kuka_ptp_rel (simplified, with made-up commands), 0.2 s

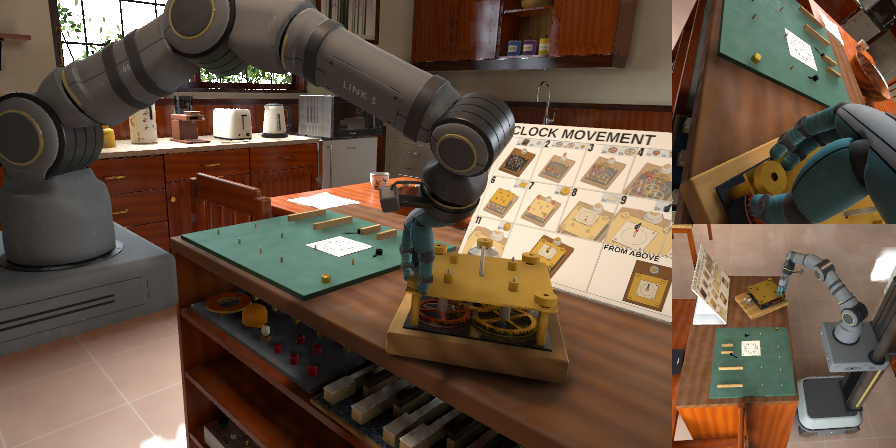R joints 50 55 -18 63 47 87 -130, 371 -360 97, 0 0 -100, 59 81 0, 32, tips 13 17 104, 20 62 105, 5 62 105. Torso joints 593. Base. Camera -99 -719 323, 65 71 -26, 74 -67 1

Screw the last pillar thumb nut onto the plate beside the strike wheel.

PTP_REL {A1 0.09, A2 0.44, A3 0.11, A4 -0.80, A5 -0.34, A6 0.66, A7 -0.48}
GRIP(32.5)
